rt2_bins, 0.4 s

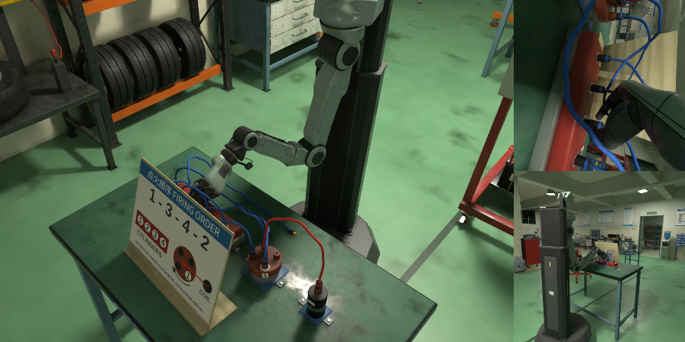R 599 -294 905, 38 -73 -57, 89 46 1, 11, tips 20 34 149, 21 77 150, 8 53 90, -13 48 79. Base. Camera 1470 389 1920, -68 -35 -64, -45 90 -1

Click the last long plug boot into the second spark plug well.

0 129 126 130 178 154 132 233 128 129 128 128 128 128 128 128 128 128 128 128 128 128 128
